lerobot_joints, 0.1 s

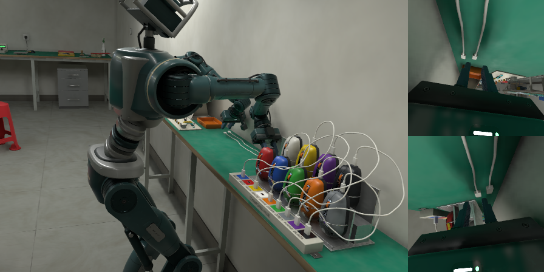R joints 93 5 -122 71 88 -104 -21, 488 -159 843, -7 -71 -70, 100 -9 -1, 28. L joints 97 23 -127 80 75 -93 -36, 533 290 844, 7 70 -71, -100 9 -1, 26. Torso joints 349. Base. Camera -361 -1228 1307, 43 85 -28, 90 -43 7
{"right_j1.pos": 92.7, "right_j2.pos": 4.5, "right_j3.pos": -121.8, "right_j4.pos": 71.0, "right_j5.pos": 87.9, "right_j6.pos": -104.0, "right_j7.pos": -21.0, "right_grip.pos": 25, "left_j1.pos": 96.9, "left_j2.pos": 22.6, "left_j3.pos": -126.8, "left_j4.pos": 79.9, "left_j5.pos": 74.7, "left_j6.pos": -92.5, "left_j7.pos": -35.9, "left_grip.pos": 23, "t1.pos": 348.7, "forward.pos": 0.0, "left.pos": 0.0, "turn_left.pos": 0.0}

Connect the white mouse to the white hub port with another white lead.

{"right_j1.pos": 92.7, "right_j2.pos": 4.7, "right_j3.pos": -121.9, "right_j4.pos": 70.9, "right_j5.pos": 87.8, "right_j6.pos": -103.9, "right_j7.pos": -21.2, "right_grip.pos": 25, "left_j1.pos": 96.7, "left_j2.pos": 22.7, "left_j3.pos": -126.9, "left_j4.pos": 79.8, "left_j5.pos": 74.5, "left_j6.pos": -92.3, "left_j7.pos": -35.9, "left_grip.pos": 23, "t1.pos": 348.7, "forward.pos": 0.0, "left.pos": 0.0, "turn_left.pos": 0.0}
